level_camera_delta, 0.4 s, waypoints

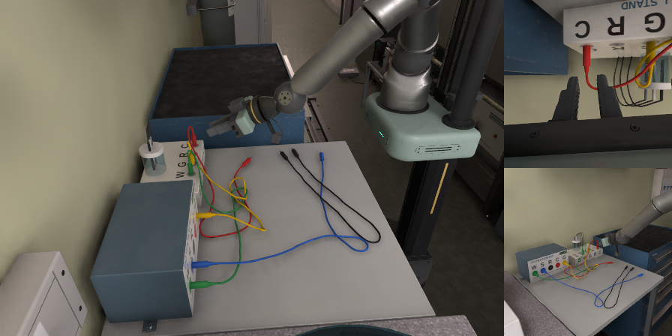R -117 477 871, -87 45 19, -17 9 -98, 20. Camera 587, -2 57 82, 100 3 0

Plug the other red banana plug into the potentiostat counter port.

R526493491518476456500
